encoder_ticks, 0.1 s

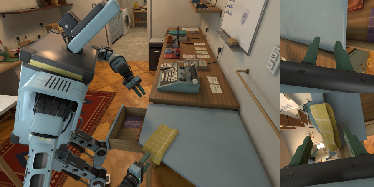R joints 2 40 -10 104 145 -33 -30, 392 -238 730, 67 74 -9, -6 -7 -100, 64. L joints 82 66 -77 139 39 -53 -48, 430 171 858, 52 -43 -74, -57 47 -67, 30. Torso joints 395. Base. Camera 312 -733 1459, 10 83 -55, 99 -14 -4
2075,2504,1930,3230,3696,1676,1707,64,2987,2799,1167,3632,2495,1443,1504,30,395,0,0,2048

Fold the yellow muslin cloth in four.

2083,2503,1923,3229,3691,1682,1712,64,2987,2799,1167,3631,2495,1443,1504,30,395,0,0,2048
